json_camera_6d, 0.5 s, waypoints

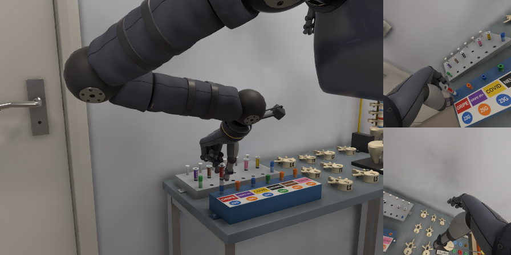R 374 -289 983, 1 98 21, -31 -19 93, 96, tips 15 -12 123, 21 106 124, 4 106 125, -13 107 122, -28 104 102. L 76 111 846, -3 95 31, 46 29 -84, 16, tips 15 -25 125, 15 -68 126, 6 -44 70, -10 -41 63, -22 -40 56. Camera 367, -2 -98 -21
{"right": {"position": [0.374, -0.289, 0.983], "rotation": [-0.952, 0.078, -0.297, -0.307, -0.194, 0.932], "gripper": 0.096, "thumb": [0.015, -0.012, 0.123], "index": [0.021, 0.106, 0.124], "middle": [0.004, 0.106, 0.125], "ring": [-0.013, 0.107, 0.122], "little": [-0.028, 0.104, 0.102]}, "left": {"position": [0.076, 0.111, 0.846], "rotation": [0.887, -0.121, 0.446, 0.461, 0.285, -0.840], "gripper": 0.016, "thumb": [0.015, -0.025, 0.125], "index": [0.015, -0.068, 0.126], "middle": [0.006, -0.044, 0.070], "ring": [-0.010, -0.041, 0.063], "little": [-0.022, -0.040, 0.056]}}

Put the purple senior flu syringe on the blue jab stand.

{"right": {"position": [0.374, -0.289, 0.983], "rotation": [-0.952, 0.078, -0.297, -0.307, -0.194, 0.932], "gripper": 0.096, "thumb": [0.015, -0.012, 0.123], "index": [0.021, 0.106, 0.124], "middle": [0.004, 0.106, 0.125], "ring": [-0.013, 0.107, 0.122], "little": [-0.028, 0.104, 0.102]}, "left": {"position": [0.074, 0.100, 0.847], "rotation": [0.887, -0.121, 0.446, 0.461, 0.286, -0.840], "gripper": 0.016, "thumb": [0.015, -0.025, 0.125], "index": [0.015, -0.069, 0.126], "middle": [0.006, -0.044, 0.073], "ring": [-0.010, -0.040, 0.066], "little": [-0.021, -0.039, 0.059]}}
